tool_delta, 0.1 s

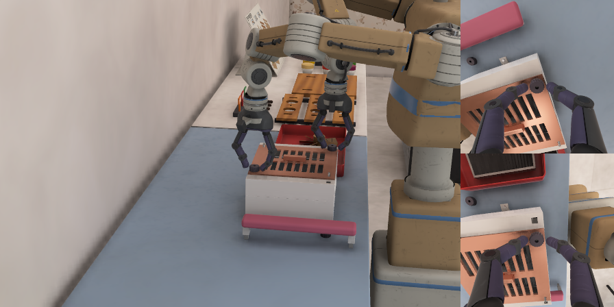R 280 654 1848, 0 100 0, 95 0 -33, 30, tips 0 -24 146, 0 23 146. L 62 653 1697, 0 100 0, -90 0 44, 30, tips 0 24 146, 0 -23 146. Base. Camera 1576, 0 35 94, 100 0 0

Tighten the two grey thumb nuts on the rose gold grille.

R501500500500500445501t500500500i500500500 L501500500500500445501t500500500i500500500 B500500500
